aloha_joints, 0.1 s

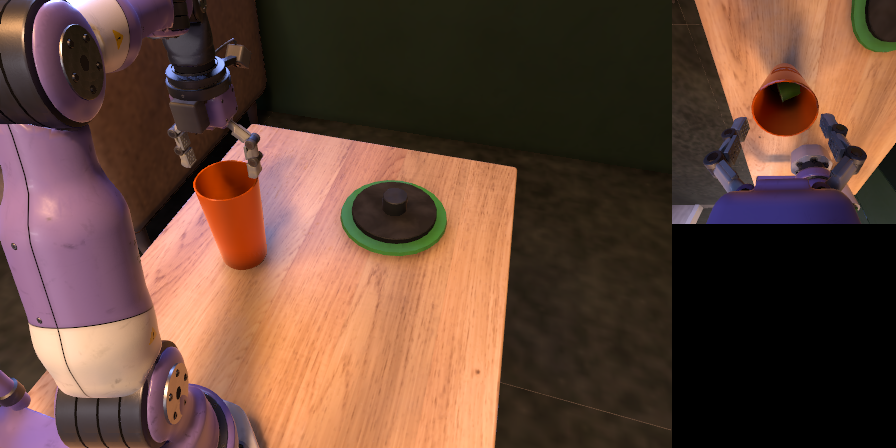R joints -18 13 95 1 72 14, 305 95 167, 0 0 -100, 4 -100 0, 82. Camera -89 -204 529, 67 24 -71, 32 -95 -3
[-0.306, 0.221, 1.659, 0.013, 1.263, 0.250, 1.00]

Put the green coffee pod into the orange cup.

[-0.306, 0.221, 1.658, 0.012, 1.264, 0.250, 1.00]
